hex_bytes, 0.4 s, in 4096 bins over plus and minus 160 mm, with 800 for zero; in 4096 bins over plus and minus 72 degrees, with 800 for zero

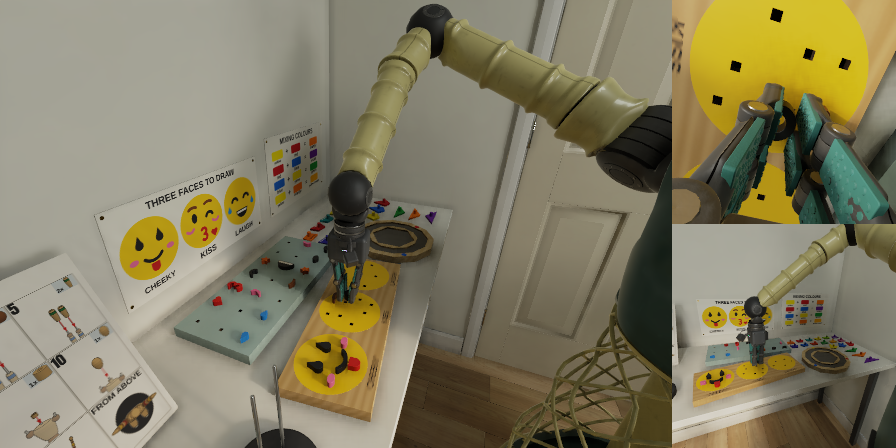R 29 450 595, 0 100 0, -96 0 28, 13. Base. Camera 510, 0 43 90, 100 0 0

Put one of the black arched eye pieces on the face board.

7FE8038228007F9800EEB800800800
